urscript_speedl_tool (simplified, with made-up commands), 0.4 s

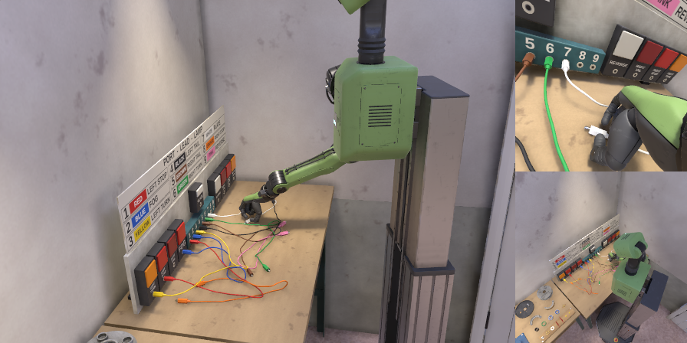R -72 871 1591, -20 97 -11, -68 -6 73, 8, tips 18 30 107, 18 64 107, 6 43 74, -10 40 66. Base. Camera 877, -2 39 92, 100 4 0

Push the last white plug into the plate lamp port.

speedl(in_tool([-0.004, -0.002, 0.013, 0.00, 0.00, 0.00]), a=5)
rq_move(232)
set_thumb([0.000, 0.000, 0.000])
set_index([0.000, 0.000, 0.000])
set_middle([0.000, 0.000, 0.000])
set_ring([0.000, 0.000, 0.000])
set_base([0.000, 0.000, 0.000])
